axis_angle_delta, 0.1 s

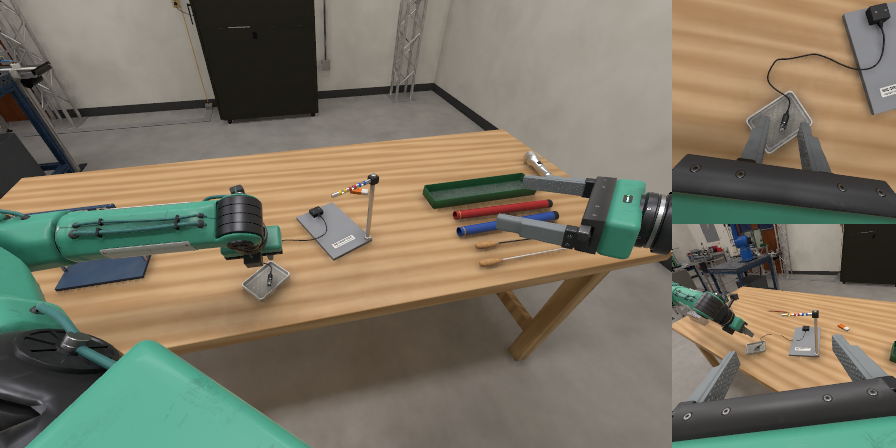R 549 -29 358, 20 94 -27, 98 -20 0, 110. L 447 408 112, 35 28 -89, 61 -79 -1, 34. Camera 128 41 620, 65 35 -67, 47 -88 0

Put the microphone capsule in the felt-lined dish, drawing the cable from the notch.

right position: 0.0 0.0 0.0; rotation: 0.56 -0.66 -0.50 0.1
left position: -0.3 -0.2 2.6; rotation: 0.59 -0.81 0.00 7.2
